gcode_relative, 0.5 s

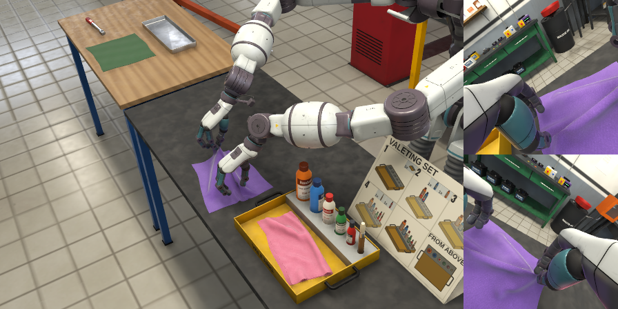R 789 -369 93, 0 0 -100, 99 -17 0, 4, tips 17 57 152, 30 69 155, 6 94 154. L 849 -175 59, 1 0 -100, -99 15 -1, 41, tips 22 -28 153, 30 -89 154, 6 -88 154. Base. Camera 1509 1013 1288, -38 -68 -63, -83 55 -9

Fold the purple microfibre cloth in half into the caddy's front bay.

T1 G91 G1 X0.0 Y0.0 Z0.0 A0.0 B0.0 C0.0 S0.0
T2 G91 G1 X-13.1 Y2.1 Z2.3 A0.0 B0.0 C0.0 S40.9
